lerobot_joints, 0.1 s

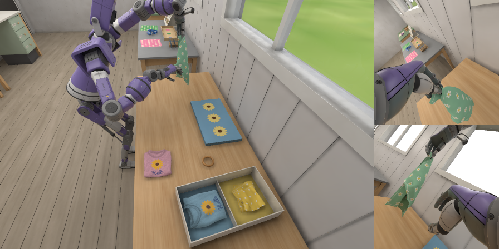R joints 45 58 -21 131 44 -36 22, 510 -137 246, 53 36 -77, 63 44 64, 43, tips 15 17 124, 21 76 125, 4 76 125, -13 77 122. L joints 150 2 -109 48 99 -115 115, 580 78 427, -1 -13 -99, -17 -98 13, 0, tips 18 -45 125, 25 -55 127, 6 -47 126, -12 -47 122. Torso joints 432. Base. Camera 390 -1202 841, 14 70 -70, 99 -16 4
{"right_j1.pos": 44.8, "right_j2.pos": 58.3, "right_j3.pos": -20.8, "right_j4.pos": 131.3, "right_j5.pos": 44.0, "right_j6.pos": -35.8, "right_j7.pos": 22.4, "right_grip.pos": 45, "right_thumb_x.pos": 14.9, "right_thumb_y.pos": 17.4, "right_thumb_z.pos": 124.4, "right_index_x.pos": 21.1, "right_index_y.pos": 75.7, "right_index_z.pos": 124.9, "right_middle_x.pos": 3.6, "right_middle_y.pos": 75.8, "right_middle_z.pos": 125.0, "right_ring_x.pos": -12.7, "right_ring_y.pos": 76.8, "right_ring_z.pos": 121.5, "left_j1.pos": 149.9, "left_j2.pos": 2.2, "left_j3.pos": -109.3, "left_j4.pos": 47.7, "left_j5.pos": 98.8, "left_j6.pos": -115.0, "left_j7.pos": 115.2, "left_grip.pos": 0, "left_thumb_x.pos": 18.1, "left_thumb_y.pos": -45.3, "left_thumb_z.pos": 125.1, "left_index_x.pos": 24.9, "left_index_y.pos": -54.6, "left_index_z.pos": 126.7, "left_middle_x.pos": 5.5, "left_middle_y.pos": -47.0, "left_middle_z.pos": 125.8, "left_ring_x.pos": -12.4, "left_ring_y.pos": -47.1, "left_ring_z.pos": 121.7, "t1.pos": 431.7, "forward.pos": 0.0, "left.pos": 0.0, "turn_left.pos": 0.0}

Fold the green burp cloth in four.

{"right_j1.pos": 44.9, "right_j2.pos": 58.3, "right_j3.pos": -20.8, "right_j4.pos": 131.3, "right_j5.pos": 44.1, "right_j6.pos": -35.9, "right_j7.pos": 22.5, "right_grip.pos": 46, "right_thumb_x.pos": 15.1, "right_thumb_y.pos": 16.9, "right_thumb_z.pos": 124.4, "right_index_x.pos": 21.1, "right_index_y.pos": 75.8, "right_index_z.pos": 124.9, "right_middle_x.pos": 3.6, "right_middle_y.pos": 75.9, "right_middle_z.pos": 125.0, "right_ring_x.pos": -12.6, "right_ring_y.pos": 76.8, "right_ring_z.pos": 121.5, "left_j1.pos": 150.3, "left_j2.pos": 1.2, "left_j3.pos": -112.0, "left_j4.pos": 44.9, "left_j5.pos": 104.0, "left_j6.pos": -115.6, "left_j7.pos": 118.9, "left_grip.pos": 1, "left_thumb_x.pos": 19.4, "left_thumb_y.pos": -79.4, "left_thumb_z.pos": 108.0, "left_index_x.pos": 18.9, "left_index_y.pos": -33.7, "left_index_z.pos": 117.2, "left_middle_x.pos": 5.1, "left_middle_y.pos": -36.7, "left_middle_z.pos": 119.9, "left_ring_x.pos": -12.4, "left_ring_y.pos": -47.6, "left_ring_z.pos": 121.6, "t1.pos": 431.3, "forward.pos": 0.0, "left.pos": 0.0, "turn_left.pos": 0.0}
